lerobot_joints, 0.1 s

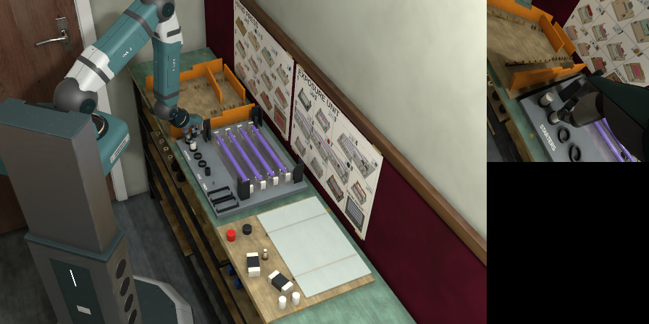R joints 26 56 132 -45 0, 427 -163 892, 0 0 -100, 90 -45 0, 0, tips 15 39 124, 17 52 126, 7 44 68. Torso joints 811. Base. Camera -989 -807 2225, 70 22 -68, 31 -95 0
{"j1.pos": 26.1, "j2.pos": 55.6, "j3.pos": 132.2, "j4.pos": -44.8, "j5.pos": 0.4, "grip.pos": 0, "thumb_x.pos": 14.8, "thumb_y.pos": 39.0, "thumb_z.pos": 124.3, "index_x.pos": 16.8, "index_y.pos": 51.6, "index_z.pos": 125.7, "middle_x.pos": 6.7, "middle_y.pos": 43.6, "middle_z.pos": 68.1, "t1.pos": 811.4, "forward.pos": 0.0, "left.pos": 0.0, "turn_left.pos": 0.0}

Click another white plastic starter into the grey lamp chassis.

{"j1.pos": 26.1, "j2.pos": 56.1, "j3.pos": 132.3, "j4.pos": -45.2, "j5.pos": -0.1, "grip.pos": 0, "thumb_x.pos": 15.6, "thumb_y.pos": 46.6, "thumb_z.pos": 122.0, "index_x.pos": 18.1, "index_y.pos": 43.5, "index_z.pos": 122.9, "middle_x.pos": 6.7, "middle_y.pos": 43.6, "middle_z.pos": 68.4, "t1.pos": 810.1, "forward.pos": 0.0, "left.pos": 0.0, "turn_left.pos": 0.0}
